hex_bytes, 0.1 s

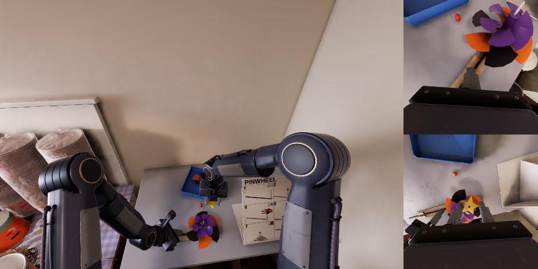R 48 631 383, 0 100 1, 100 0 -7, 40. L -101 761 312, 44 82 37, 64 0 -77, 0. Base. Camera 793, 0 57 82, 100 0 0

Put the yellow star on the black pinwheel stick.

7437868218067F674FAEE800800800800800800FF8800800800
